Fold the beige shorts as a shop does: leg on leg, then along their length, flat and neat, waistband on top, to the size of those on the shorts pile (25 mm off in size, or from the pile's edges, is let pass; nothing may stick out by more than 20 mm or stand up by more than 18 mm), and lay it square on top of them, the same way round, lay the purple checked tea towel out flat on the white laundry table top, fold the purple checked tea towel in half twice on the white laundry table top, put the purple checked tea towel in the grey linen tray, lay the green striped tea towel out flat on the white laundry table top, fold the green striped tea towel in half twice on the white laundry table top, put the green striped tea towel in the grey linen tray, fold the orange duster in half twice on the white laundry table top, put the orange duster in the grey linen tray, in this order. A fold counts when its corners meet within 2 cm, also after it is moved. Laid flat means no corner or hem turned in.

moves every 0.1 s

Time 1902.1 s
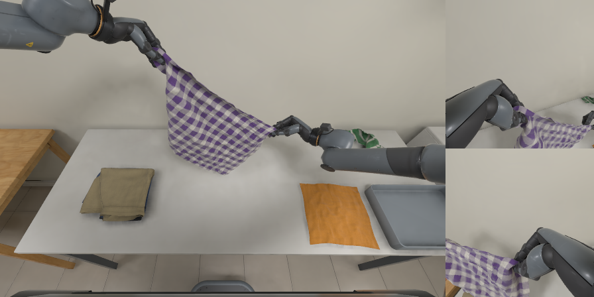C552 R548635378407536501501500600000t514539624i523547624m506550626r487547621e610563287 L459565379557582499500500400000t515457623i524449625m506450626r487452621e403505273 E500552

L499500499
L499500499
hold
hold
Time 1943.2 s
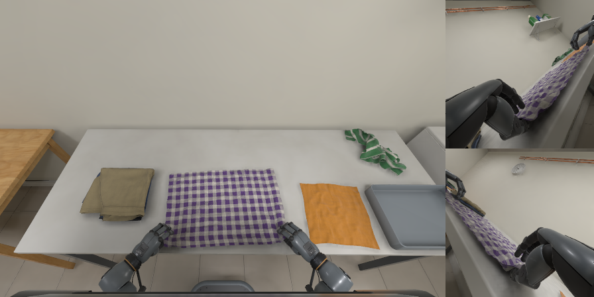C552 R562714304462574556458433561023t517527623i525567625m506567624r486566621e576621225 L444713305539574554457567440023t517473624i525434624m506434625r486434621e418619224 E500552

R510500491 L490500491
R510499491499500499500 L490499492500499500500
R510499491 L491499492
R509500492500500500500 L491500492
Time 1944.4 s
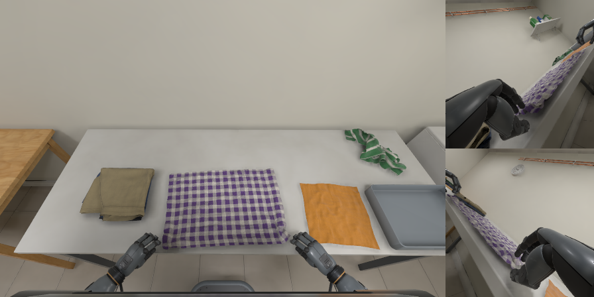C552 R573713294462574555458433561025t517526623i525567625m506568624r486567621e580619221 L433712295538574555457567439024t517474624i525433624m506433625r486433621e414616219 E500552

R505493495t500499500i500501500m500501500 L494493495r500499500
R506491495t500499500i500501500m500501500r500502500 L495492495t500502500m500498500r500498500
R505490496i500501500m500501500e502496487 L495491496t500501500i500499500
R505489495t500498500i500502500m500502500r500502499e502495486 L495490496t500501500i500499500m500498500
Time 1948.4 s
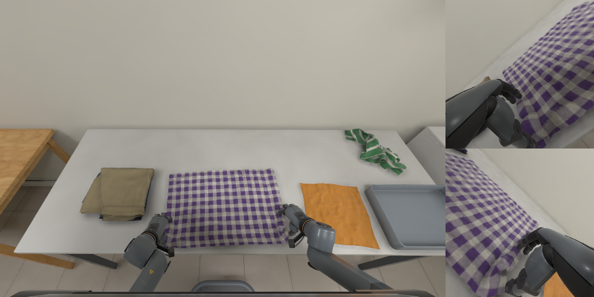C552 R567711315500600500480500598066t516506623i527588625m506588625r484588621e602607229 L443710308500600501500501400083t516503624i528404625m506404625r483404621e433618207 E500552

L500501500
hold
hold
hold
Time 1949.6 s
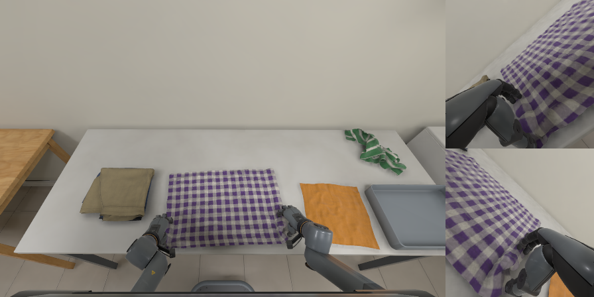C552 R567715316500600500480500598066t516506623i527588625m506588625r484588621e598610229 L442714308500600501499501400083t516503624i528404625m506404625r483404621e433619209 E500552

R499505500 L500505500
R500504500 L500504500
R500503500 L500503501
R500501500
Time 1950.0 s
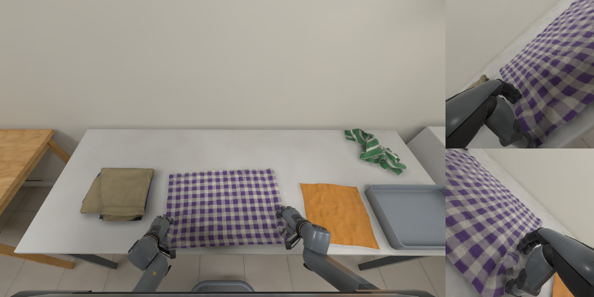C552 R566717316500600500480500598066t516506623i527588625m506588625r484588621e597612229 L442716308499600502499502400083t516503624i528404625m506404625r483404621e433619210 E500552

R500500500
hold
hold
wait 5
R500501500
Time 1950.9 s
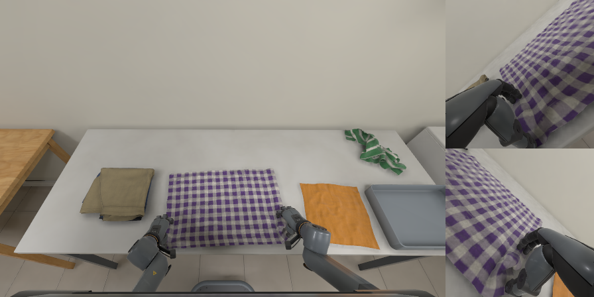C552 R566717316500600500480500598066t516506623i527588625m506588625r484588621e597612229 L442716308499600502499502400083t516503624i528404625m506404625r483404621e433619210 E500552

R500502500 L500502500
R500503500 L500503500
R500503500 L500502500
R499503500 L500502500
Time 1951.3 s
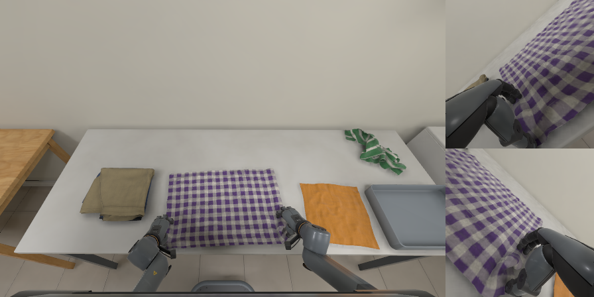C552 R566718316500600500480500598066t516505623i527588625m506588624r484588621e596612229 L442717309499600502499502400083t516503624i528404625m506404625r483404621e434619211 E500552

R500504500m500501500
L500502500m500499500
L500503500
R500503499 Lt501499500
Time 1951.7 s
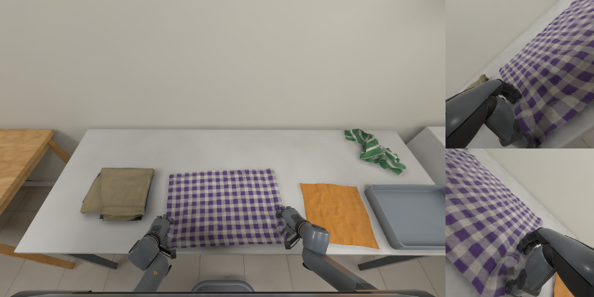C552 R566718316500600500480500598066t516505623i527588625m506587624r484588621e595612230 L442717309499600502499502400083t516504624i528404625m506404625r483404621e435619211 E500552

Rm500502501 Lm500499500
Rt501501501
hold
R500504500 Lm500499500
Rt501500500m500502500 L500503500
R500504499t501499500m500501500r500499500 Lm500499500
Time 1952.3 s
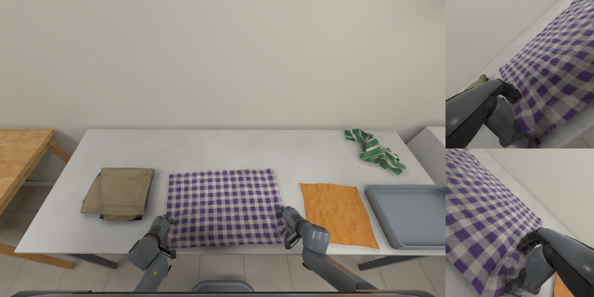C552 R566718316500600500480500598067t516505624i527588625m506588625r484588621e596612230 L442717309499600502499502400083t517503623i528404625m506404624r483404621e435620212 E500552

Rt501504500i500498500m500499500r501494500 Lt501499500
Rt501508500i500495500m500497500
Rt501507500i500496500
Ri500497500m500497500r500498500
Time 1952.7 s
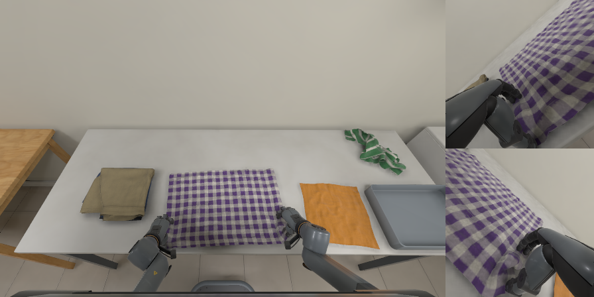C552 R566718316500600500480500598062t516507624i527584625m506587624r484583621e596612230 L442717309499600502499502400083t517503623i528404625m506403624r483404621e435620212 E500552

Ri500498500m500497500r500497500
Rt500503500i500499500r500497500
Rt500502500r500497500
R500503500 Lt501499501m500499501
Rt501501500
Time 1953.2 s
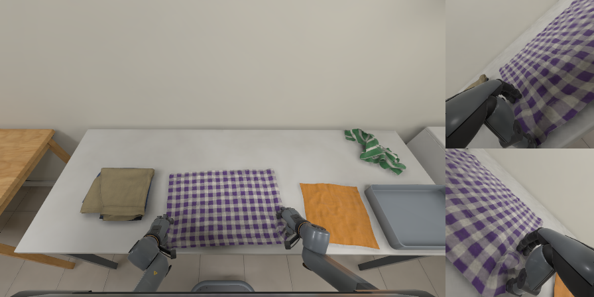C552 R566718316500600500480500598060t516508624i527584625m506584624r485579621e596612230 L442717309499600502499502400083t517503624i528404625m506403624r483404621e434620212 E500552

Rr500499500
hold
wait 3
R500503500499500500500
Lt501499500
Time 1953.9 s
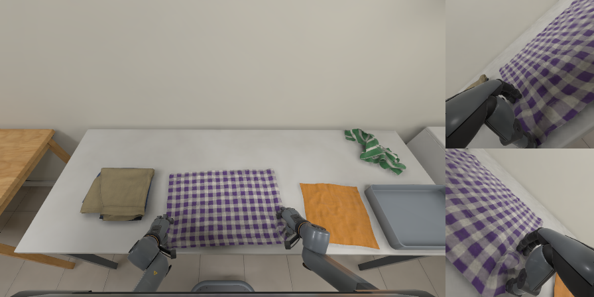C552 R566718316500600500479500598060t517507624i527583625m506584624r485578621e596612231 L442717309499600502499502400083t517503624i528404625m506403625r483404621e434620212 E500552

Rt500501500m500499500
Rr500499500
hold
Lt501499500
hold
Li500499500m500499500r500499500
R501503498t500499500i500502500m500502501r500504500 Lt501500500
Ri500504500m500503501r499508500 L500503499t500501500i500498500m500498500r500498500
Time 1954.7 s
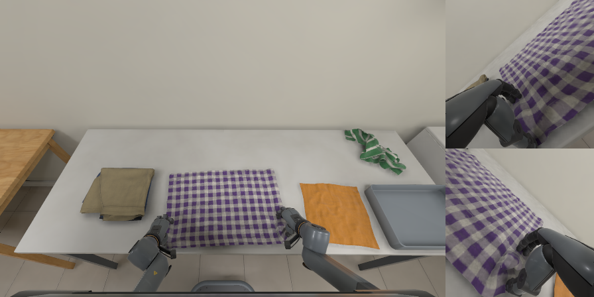C552 R566718316500600500479500598059t517508624i527583625m506584624r485578621e596612230 L442717309499600502499502400084t517503624i528403625m506403625r483403621e434619211 E500552

R502503498t500494500i501508500m500508500r499513500 Lm500497500
R502503497t500497500i500504500m500505500r499508500 Lt500502500m500496500r500498500
R502503497t500493500i501506500m500509500r499508500 L499502499t500502500i500499500
R502503498t500496500i500502500r500503500 L499503499t500503500i500499500m500497500r500498500
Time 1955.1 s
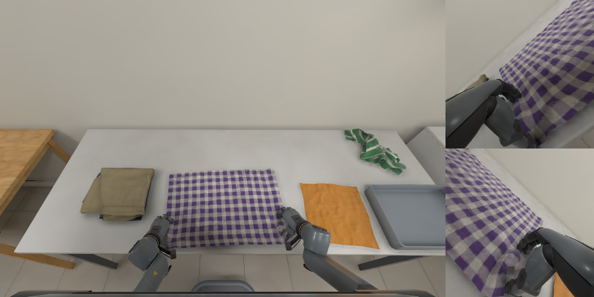C552 R567718315500600500480500598069t517504624i527590625m506589624r484590621e596612230 L442717309499600502499502400088t517505624i528401625m506400624r483401621e434619211 E500552

R502503498t500492500i501506500m500509501r500505500 Lt500503500i500499500m500498500
R501503498i500504500m500507501 Lt500503500i500499500m500498500r500498500
R501503497t501494500i500504500m500508501r500504500 Li500499500
Rt501495499i500503500m500508500r500504500 L499503499t501502499i500498500m500497500r500498500
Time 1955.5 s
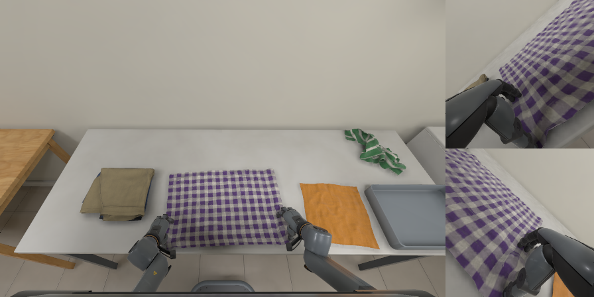C552 R567718315500600500480500598083t517496624i528595625m506597624r483595621e596612229 L442717309499600502499502400093t517508623i528400625m506398624r483399621e434619211 E500552

R501504498t501496499
R501504498t500496499i500503500m500506500r500503500 Li500498500r500498500
R501503498r500502500 L499503498m500499501
R501503498t500496500i500503500m500504501r500503500 Lt500502500i500499500m500498501
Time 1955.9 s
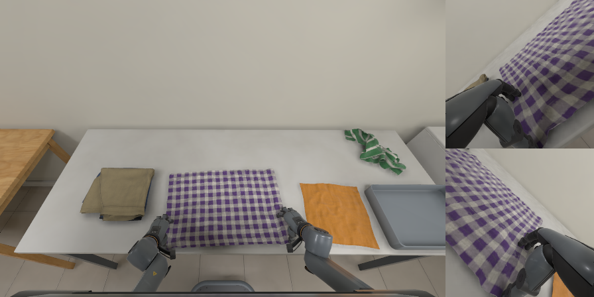C552 R567718314500600500479500598093t517491623i528599625m506603624r483598621e596612228 L442717308499600502499502400096t517510622i529397625m506395624r482397621e434619211 E500552

R501504498t500499501 Lm500499501
R501504498i500503500m500503500r500503500 Lt500502499i500499500r500498500
R501504498i500501500m500502500 Lm500499500
R502504497t500499500i500502500m500502501r500503500 Lt500502498i500499499m500498500
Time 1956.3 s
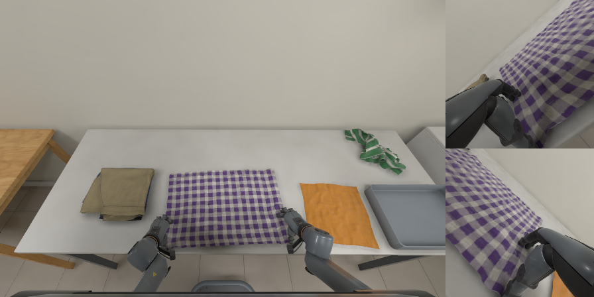C552 R568718313500600501479499598096t517490623i529602625m506606624r483601621e595612227 L442717308499600503499503400096t517511622i529397625m506395625r482396621e434619211 E500552

Rt500499500m500501501
R502504497t500497499i500502499m500502500r500503500 L500503499t500500499r500499500
R502504497t500497499m500501500 Lt500499501i500496498
R502504497t500495498i500504498m500501500r500503500 L499503499t500497502m500501500
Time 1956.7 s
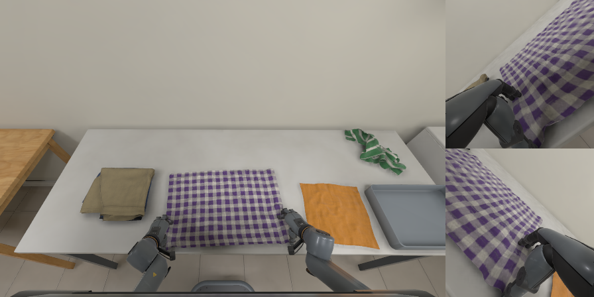C552 R568718312500600501479499598096t517489623i529602625m506609624r482604621e595612226 L442717308499600503499503400096t517512621i529399625m506393625r482395621e435619211 E500552

R502504498t500497499i501505498 Lt500500501i501493497m500499500r500499500
R502504498t500499500i501506498m500498501
R502504498i501506498 Lt500502499i501492497
Ri501506498m500496502 L500504499t500503499i501495498
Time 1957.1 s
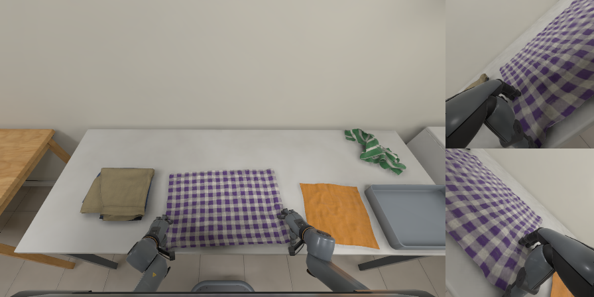C552 R569719312500600501479499598096t517486621i529606623m506611624r482607621e595612226 L442718308499600503499503400096t517511622i529396624m506392624r482393621e434619211 E500552

Ri500501499 Li500498499m500500501
Rt500501500m500494501 L500503499
Ri500498500m500493501
Lt500499500
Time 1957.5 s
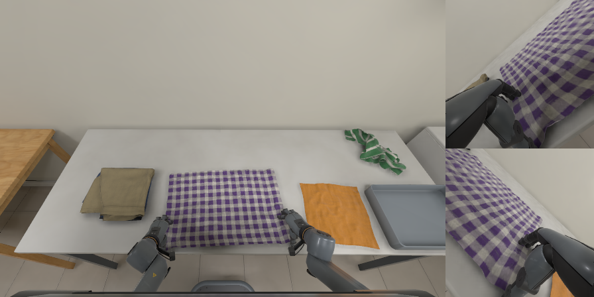C552 R569719312500600501479499598096t517488622i529603624m506610624r482607621e595612226 L442717308499600503499503400096t517514621i529397625m506392625r482393621e435619211 E500552

Rm500493502
Ri500504499 Lm500501501
Ri500505498m500493502
R501505498 Lm500501500
Ri500501499 Lm500502500
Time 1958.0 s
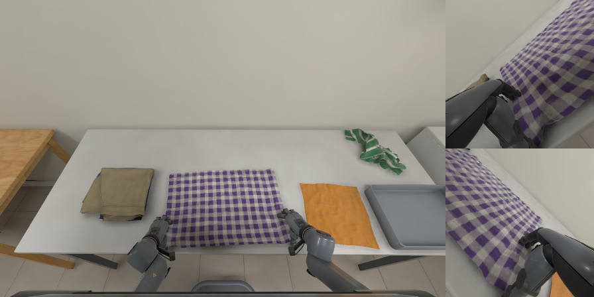C552 R569718312500600501479499598096t517487622i529607623m506609624r482607621e595612226 L442717308499600503499503400096t517512621i529398625m506392625r482393621e435619211 E500552

Rm500493501
hold
Rm500492501 Li500495498
Ri500500501m500493502
Li501494498
Li501494498
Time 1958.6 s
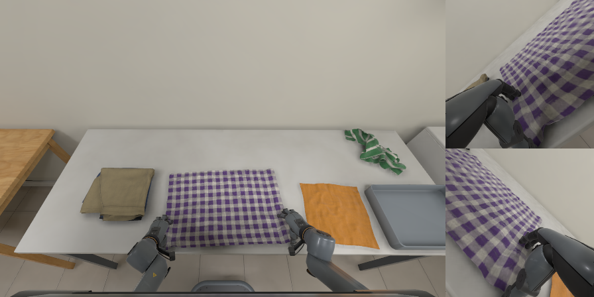C552 R569718312500600502479498598096t517487622i529607623m506607624r482607621e595612225 L442718308499600503499503400096t517513621i529396624m506392624r482393621e435619211 E500552

Li500496499m500503501
Lt500498501i500501500
Lt500497501i500502501
hold
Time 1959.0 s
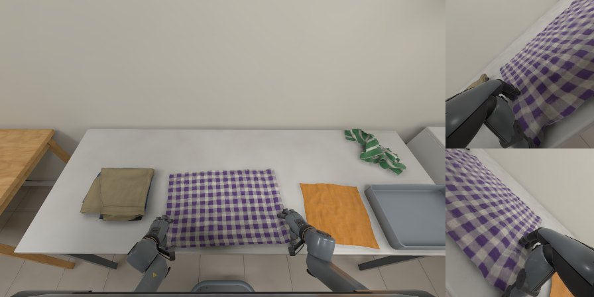C552 R569718312500600502479498598096t517487622i529606623m506606625r482607621e595612225 L442718308499600503499503400096t517512622i529394623m506392624r482393621e435619211 E500552

Rm500495502 Lt500497501
Lt500497501
hold
Rm500495501 Lt500497500m500504501
Lt500498500
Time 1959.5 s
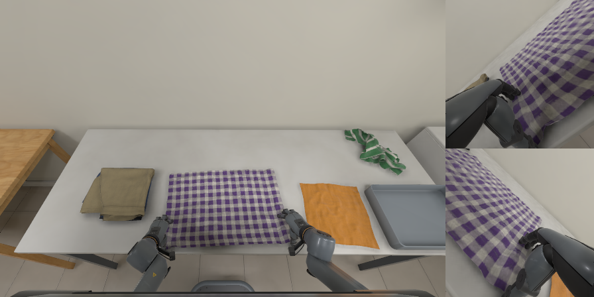C552 R569718312500600502479498598096t517487622i529606623m506607625r482607621e595612225 L442718308499600503499503400096t517509622i529394623m506392624r482393621e435619211 E500552

hold
hold
Rm500496501
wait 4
Rm500496501 Lt501500500
Lm500504501
L499503499
R501504498 L498503499
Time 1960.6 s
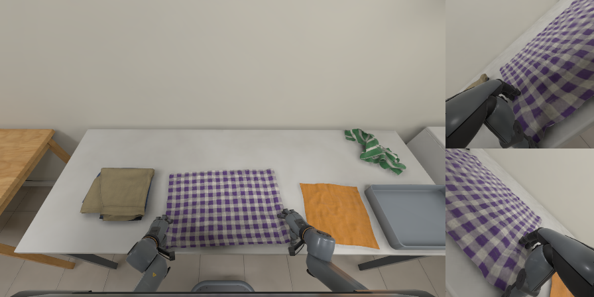C552 R569718312500600502479498598096t517487622i529606623m506607624r482607621e595612225 L441717308499600503499503400096t518508622i529394623m506393625r482393621e435619211 E500552

Rm500497501 L497504499
R502505498 L497503499
L497503499
L497504499t499499500
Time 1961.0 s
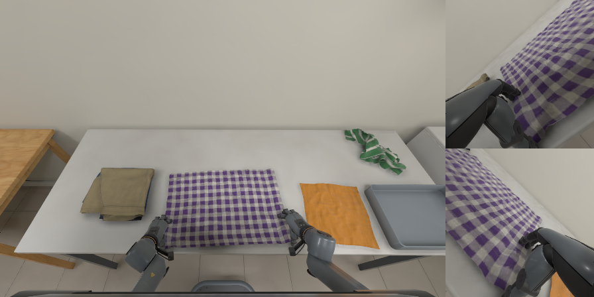C552 R569718312500600501479499598096t517487622i529606623m506607624r482607621e595612225 L441717308499600503499503400096t518508622i529394623m506394625r482393621e434619211 E500552

R502504498
L497504499
R502505498m500496502 L497503499m500502500
L497503499
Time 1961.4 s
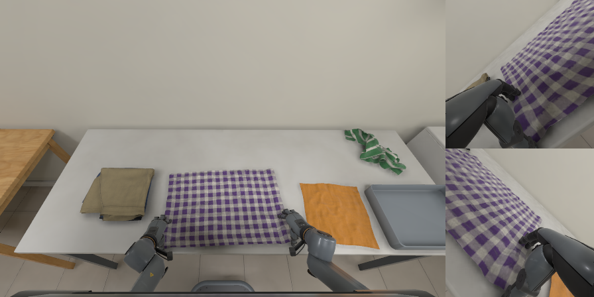C552 R569718312500600501479498598096t517487622i529606623m506607625r482607621e595612225 L440717308499600503499503400096t517508622i529394623m506394624r482393621e433619211 E500552

R502505497 L497504499
Lm500501501
R502505498 L498503499
Rm500495501 Lm500500501
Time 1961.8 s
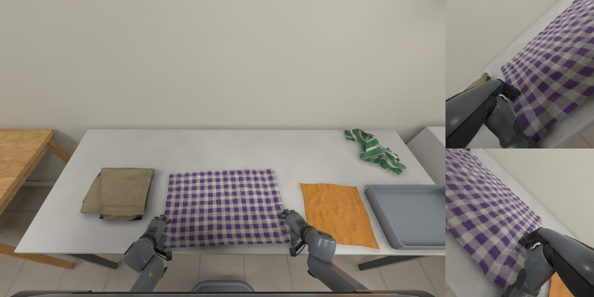C552 R569718312500600502479498598096t517487622i529606623m506608625r482607621e595612225 L439718308500600503499503400096t517508622i529394623m506394625r482393621e432619211 E500552

hold
hold
hold
Rm500495501
Rm500494501 Lm500500501
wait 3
R501500498 L499500500t500503500
R501495498 L500495500t500504500
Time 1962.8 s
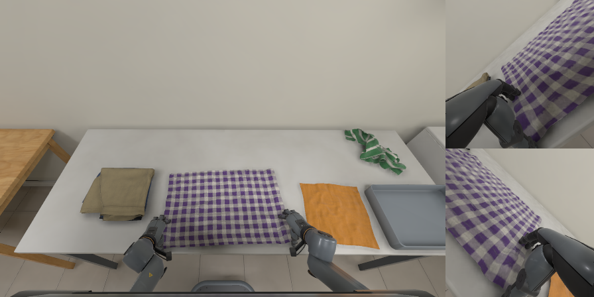C552 R570718311500600501479499598096t517487622i529606623m506605625r482607621e596611225 L439717308499600503499503400096t517508622i529394623m506393625r482393621e432619210 E500552

R500489499 L500488500t500504500
R500484500t500502501i500498501m500499499r500498500 L500483500t500501500i500502500m500502499r500502500
R501483499t500501501m500502499 L499483499
R503484499t500503501i500497501m500501499r500497500 L498484499t500497501i500502501m500502499
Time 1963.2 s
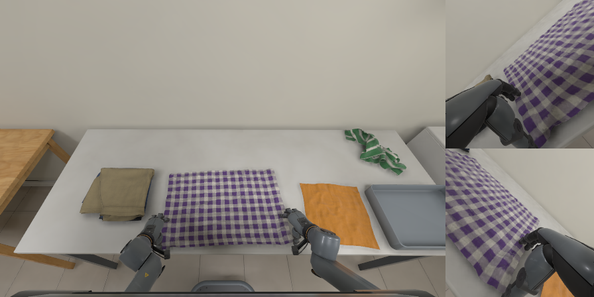C552 R570712311500600500480500598096t517488622i529605624m506602625r482605621e602607225 L439711307499600502499502400096t517511622i529396624m506395625r482395621e428617207 E500552

R504484499 L495484499i500501501m500502500r500502500
R507485499i500498501m500498500r500498500 L493485499t499496501i500503501m500504500r500504500
R510486499t500504501m500499500r500497500 L491486499m500503500
R513487498t500508502i500498500m500498500r500496500 L488487498t500496500i500503500r500501500
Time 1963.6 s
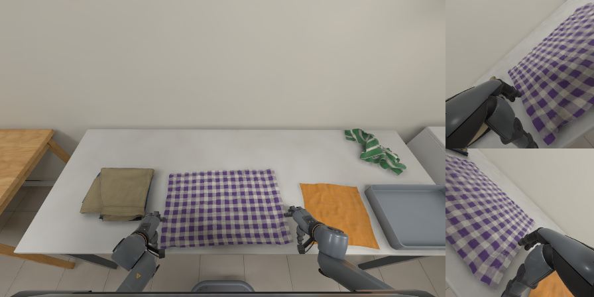C552 R573705310500600499480501598094t517491623i529602625m506602625r482602621e608601224 L436704307499600502499502400091t517508623i528401626m506399625r483399621e423614204 E500552

R516487497t500504501i500497500m500497500 L487488497t500497501i500498499r500502500
R518488497t500505502i500497501m500498500r500496500 L486488497t500493501i500499499m500502500r500504500
R517490497t499497500i500500499m500498500r500499500 L486489498t500498500i500499498m500504500
R515492498t499500499i500497499m500497500r500498500 L487492498m500504500
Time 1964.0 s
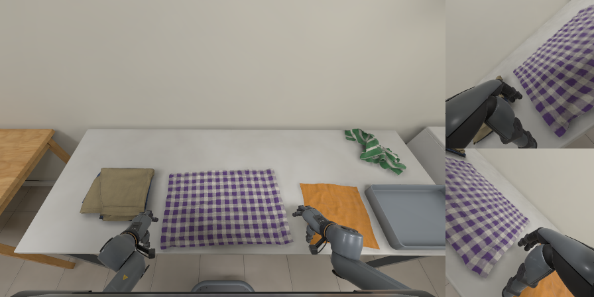C552 R580700309500600499480501598086t517497625i528600626m506600625r483598621e613595223 L430699306500600502499502400083t517502624i528404626m506400624r483402621e416610203 E500552

R513494498i500498499 L489495498
R509497498 L492496499t500499500i500497499
R505498499t500501500i500503500m500498500r500499500 Lt500500499i500501500
Rt500506501i500498501m500497500 Lt500500499i500501500
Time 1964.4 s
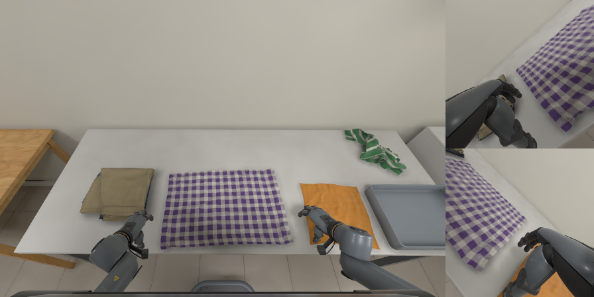C552 R585698308500600499480501598085t517496624i528598625m506597625r483597621e615592222 L426697305500600502499502400083t517502624i528402625m506403624r483403621e413608202 E500552

Rt500501500i500498500m500499500 Lt500501500
Rm500501500
R498500500t500498499i500501499m500501500r500499500 L500499500t500499500i500501500m500501500r500502500
R494495499500497500500i500500499 L501495502500502500500t500499500
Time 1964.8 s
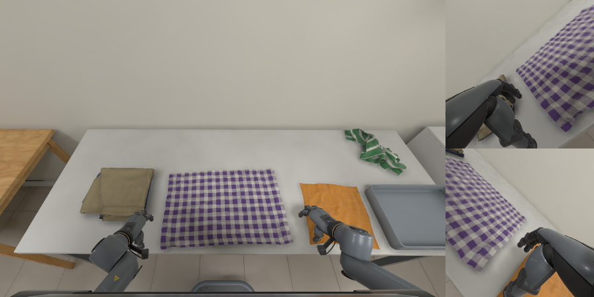C552 R585698308500600499480501598081t517498624i528596625m506596625r483597621e614592222 L426697305499600502499502400084t517503624i528404625m506403624r483403621e413608202 E500552

R488489499500492500500t500502500i500498500m500498500r500498500 L502490505500504500500t500497500i500502500m500503500
R480482499500488500500t500504501r500498500 L503483509500507500500t500496501i500503501m500502500r500502500
R474478498500485500500t500503500i500497500m500498500 L505478512500509500500t500497500i500503500m500502500
R472477498500484500500t500503500i500498500r500497500 L506478512499509500500t500497500i500502500r500503500e469486516
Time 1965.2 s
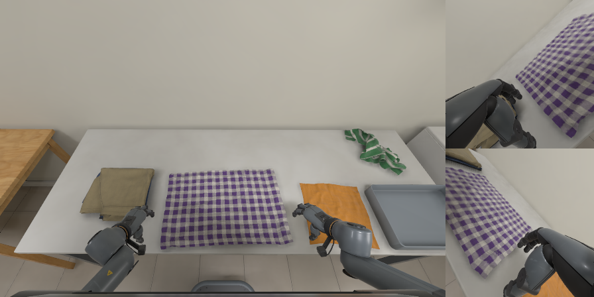C552 R578692308500600500466500594078t517500624i528594625m506595625r483595621e619585227 L427691308499600502491502400078t517500624i528406625m506405624r483405621e405605205 E500552

R471477498500484500500t500507500i500496500m500498500r500496500 L506478513499509499500t500493500i500504500m500502500r500504500
R470478497500483500500t500502500m500496500 L506479514499510499500t500498500i500502500m500504500
R470479497500483500500t500505500i500496500m500498500r500496500 L507479515500510500500t500494500i500504500m500503500r500504500
R470480498500484501500t500500499i500498500m500498500r500498500 L508480516500509500500t500499500i500501500r500501500
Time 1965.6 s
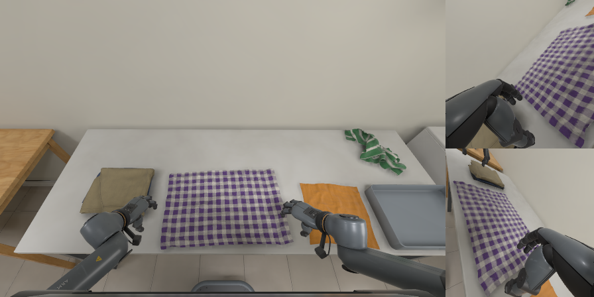C552 R563681306501600500441500581069t517505624i528590625m506591625r483591621e624576237 L431680314500600501474501403069t517495624i528410625m506409624r484409621e393599214 E500552

R469481498500484501500t500501500r500496500 L507482517499509500500t500498500i500501500m500501500r500504500
R468482498500483500500t500508500i500495500m500496500 L507483517499510500500t500492500i500504500m500504500
R468483499499484500500t500502500i500497500m500495500r500497500 L507484517500510499500t500499500i500504500m500505500r500504500
R467485499499484501500i500499500m500499500 L508485518500510499500t500498500i500501500m500501500
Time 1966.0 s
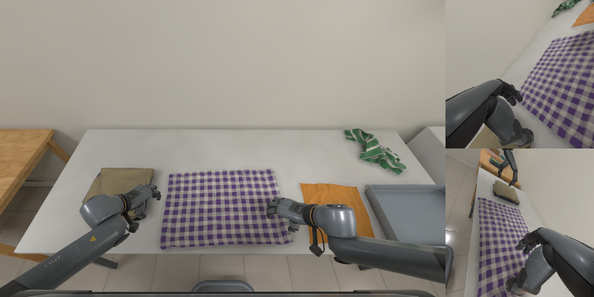C552 R549673306500600501423500563060t517510624i527586625m506588625r484587621e625570250 L434673322500600500460500408060t517490624i527414625m506412624r484413621e385593225 E500552

R466486499500484500500t500504500i500497500m500498500r500498500e494490537 L509486519500511500500t500495500i500504500m500502500
R465487499500484500500t500499500i500499500m500498500 L509486520500512500500t500501500i500501500m500501500
R465487500500483501500t501500500i500498500m500497500 L509486521500512499500t500497500i500503500m500502500r500501500
R464487500500483501500t500498500r500499500 L509487521500512499500t500503500i500500499m500503500
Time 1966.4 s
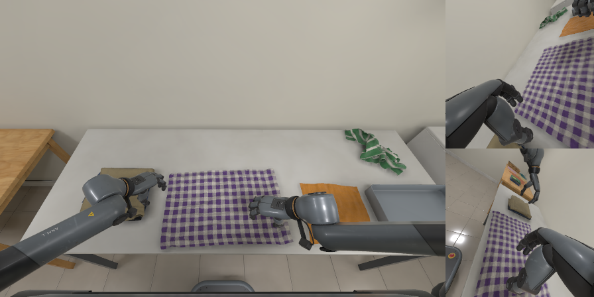C552 R534667305500600501409499542059t517510624i527584625m506586625r484585621e622566266 L439666330500600500445501417058t517489624i527416625m506413625r484414621e380587239 E500552

R463487499499484500500t499500500m500498500r500499500 L509488522500513500500t500501500i500501500r500502500
R462488499499484500500t500501500 L510488524500513500500
R462489500500483500500t500501500i500499500m500498500r500498500 L510488524500512499500m500502500
R461489500500483500500t500504500i500497500m500499500 L510488525500512499500t500497500i500503500m500501500
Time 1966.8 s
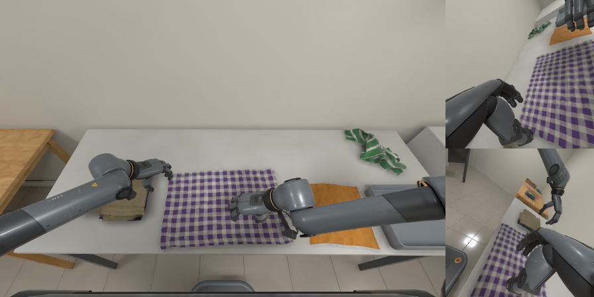C552 R517662305500600500401500517058t517510624i527584625m506584625r484584621e612562284 L443661340501600501430501429057t517490624i527417625m506416625r484416621e380582253 E500552

R461489499500484500500t500501500i500498500m500498500 L511489526500513499500t500499500i500501500m500502500r500501500
R461490499500484501500t500504500i500498500 L512491526500513500500t500497500i500502500m500501500
R459491499500483501500t500499500m500499500r500499500 L512491527500512500500t500500499m500502500r500502500
R458492499500483500500t501500500m500499500 L512491528500512500500m500501500
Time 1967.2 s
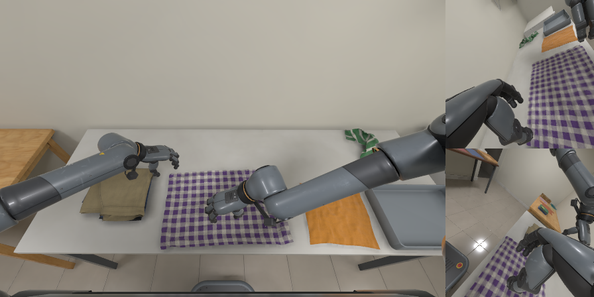C552 R500658304499600500400499491053t517512624i527582625m506583625r484583621e595555302 L448657352501600501417501444053t517488624i527419625m506417625r484417621e383581267 E500552

R458492500500484500500t500501500r500499500 L512492528500512499500
R462494500500486500500t500501500m500499500r500499500 L511494526500511499500
R467495499500488500500r500499500 L509495523500510500500t500499501m500501500r500501500
R475496499500490500500m500499500 L508496517500508500500
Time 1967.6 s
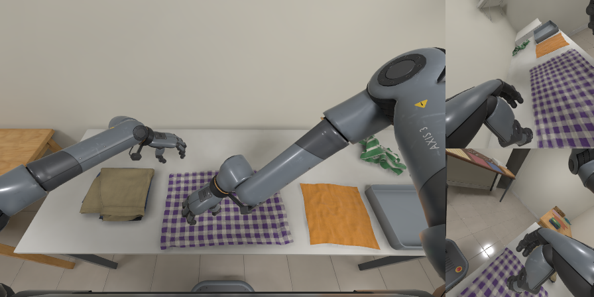C552 R484655304500600500405500470052t517513624i527582625m506582625r484582621e568542313 L453654363502600500409502459053t517488623i527419625m506418625r484418621e392583279 E500552

R484498500500493500500 L506497511500505500500
R492499500 L503498505
R498499499
R501499499500500501500 L501500500
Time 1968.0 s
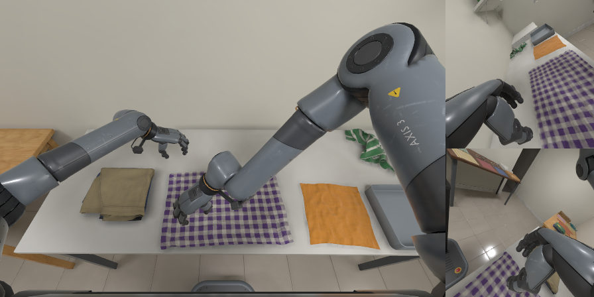C552 R479655305500600500407500464052t517513624i527582625m506581625r484582621e557537314 L455654367502600500407502463052t517487624i527419625m506419625r484419621e395583282 E500552

hold
R500500500
B500500491
B500500475
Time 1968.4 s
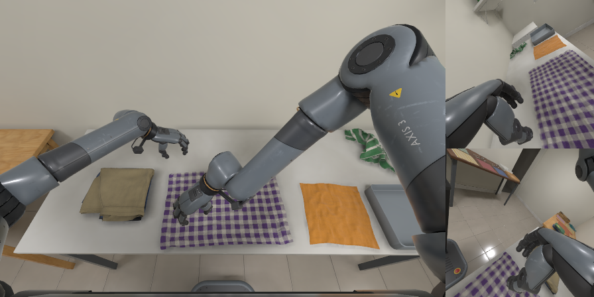C552 R479655305499600500407499464052t517513624i527582625m506581625r484582621e557537314 L455654367502600500407502463052t517487624i527419625m506419625r484419621e395583282 E500552

R501500500 L501500500 B500500456
L504499500500501500500 B500500442
L505499501 B500500436
L504499501 B500500436
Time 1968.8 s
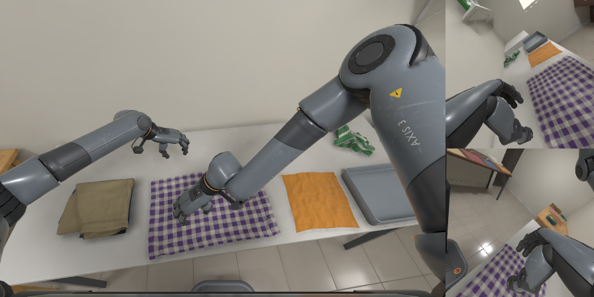C552 R479655305499600500407499464052t517513624i527582625m506581625r484582621e557537314 L455654367502600500407502464052t517487624i527419625m506419625r484419621e395584282 E500552

B500500441
L498500498 B500500453
B500500468
L497500499 B500500486
